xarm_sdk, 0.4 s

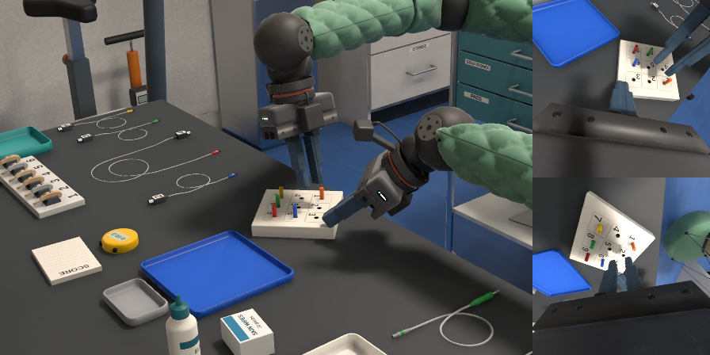R 631 -654 867, 4 26 -96, -99 12 -1, 15. L 656 -580 835, 42 -64 -64, -84 -55 0, 0. Camera 1460 252 1437, -58 -70 -42, -75 65 -6
right.set_servo_cartesian([630.7, -653.9, 867.1, -179.6, 15.2, -96.9])
right.set_gripper_position(116)
left.set_servo_cartesian([656.2, -580.3, 835.3, -179.6, -50.5, -57.2])
left.set_gripper_position(0)

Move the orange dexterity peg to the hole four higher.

right.set_servo_cartesian([604.9, -659.5, 849.1, -180.1, 15.0, -97.0])
left.set_servo_cartesian([656.9, -580.3, 830.6, -179.7, -49.9, -57.1])
left.set_gripper_position(1)
